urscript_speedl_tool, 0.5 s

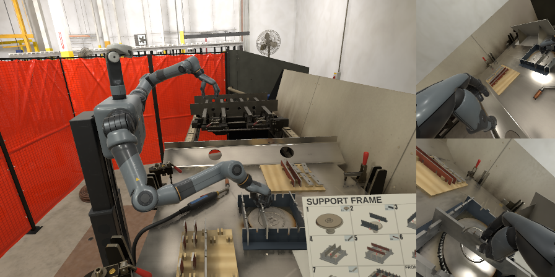R 195 611 835, 8 100 1, 100 -8 -2, 0, tips 17 39 123, 24 56 125, 6 56 124, -14 43 56. L -2 228 1388, 0 100 -1, -98 0 22, 45, tips 17 -16 123, 26 -78 125, 6 -77 125, -15 -78 121. Base. Camera 714, -2 34 94, 100 5 0

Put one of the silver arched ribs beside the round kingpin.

speedl(in_tool([-0.004, -0.001, 0.012, -0.01, 0.01, 0.00]), a=5) # right
rq_move(255) # right
set_thumb([0.000, 0.000, 0.000]) # right
set_index([0.000, 0.000, 0.000]) # right
set_middle([0.000, 0.000, 0.000]) # right
set_ring([0.000, 0.000, 0.000]) # right
speedl(in_tool([0.000, 0.000, 0.000, 0.00, 0.00, 0.00]), a=5) # left
rq_move(136) # left
set_thumb([0.000, 0.000, 0.000]) # left
set_index([0.000, 0.000, 0.000]) # left
set_middle([0.000, 0.000, 0.000]) # left
set_ring([0.000, 0.000, 0.000]) # left
set_base([0.000, 0.000, 0.000])
